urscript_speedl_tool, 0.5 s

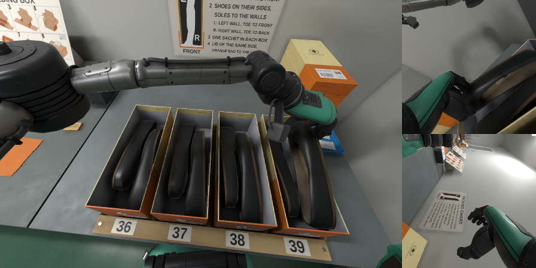R 363 36 377, 3 46 89, -95 -27 17, 72, tips 15 3 124, 21 91 125, 4 90 126, -13 91 122, -28 92 108. L 258 295 224, 30 95 13, -95 27 18, 29, tips 14 -22 124, 22 -67 125, 5 -66 125, -13 -65 122, -27 -63 109. Base. Head -5 41. Camera 408, 1 80 60, 100 -2 0

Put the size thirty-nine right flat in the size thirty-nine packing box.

speedl(in_tool([0.000, 0.000, 0.000, 0.00, 0.00, 0.00]), a=5) # right
rq_move(63) # right
set_thumb([0.000, 0.000, 0.000]) # right
set_index([0.000, 0.000, 0.000]) # right
set_middle([0.000, 0.000, 0.000]) # right
set_ring([0.000, 0.000, 0.000]) # right
set_little([0.000, 0.000, 0.000]) # right
speedl(in_tool([0.011, 0.028, 0.050, 0.12, -0.03, -0.07]), a=5) # left
rq_move(216) # left
set_thumb([0.000, 0.000, 0.000]) # left
set_index([0.000, 0.000, 0.000]) # left
set_middle([0.000, 0.000, 0.000]) # left
set_ring([0.000, 0.000, 0.000]) # left
set_little([0.000, 0.000, 0.000]) # left
set_base([0.000, 0.000, 0.000])
set_head([0.00, 0.00])
